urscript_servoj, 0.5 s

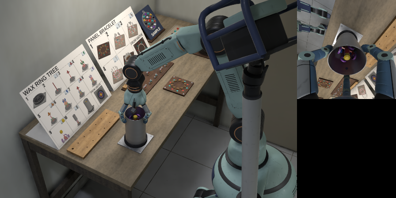R joints -5 9 111 -2 50 15, 408 33 150, 0 -1 -100, 99 -16 0, 82, tips 0 -47 146, 43 25 147, -44 26 147. Torso joints 228. Base. Camera -63 1022 1186, 29 -70 -65, -92 -39 1
servoj([-0.0831, 0.1536, 1.9454, -0.0268, 0.8737, 0.2642])
rq_move(107)
set_thumb([0.000, -0.047, 0.146])
set_index([0.043, 0.025, 0.147])
set_middle([-0.044, 0.026, 0.147])
set_torso([0.228])
set_base([0.000, 0.000, 0.0000])

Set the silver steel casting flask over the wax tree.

servoj([-0.0839, 0.1632, 1.9542, -0.0327, 0.8544, 0.1720])
rq_move(134)
set_thumb([0.000, -0.024, 0.141])
set_index([0.011, 0.011, 0.139])
set_middle([-0.012, 0.009, 0.138])
